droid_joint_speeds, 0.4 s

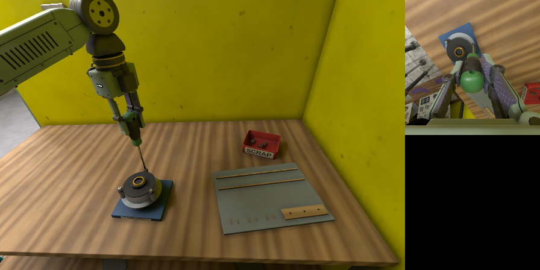R joints -69 116 73 86 64 107 -106, 694 168 249, 0 0 -100, 99 -17 0, 31. Torso joints 609. Base. Camera 359 -165 511, 75 30 -58, 33 -94 -6

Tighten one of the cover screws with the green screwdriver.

[0.06, -0.14, -0.14, 0.00, 0.16, 0.15, 2.12, 0.82, -0.001, 0.000, 0.000, 0.000]
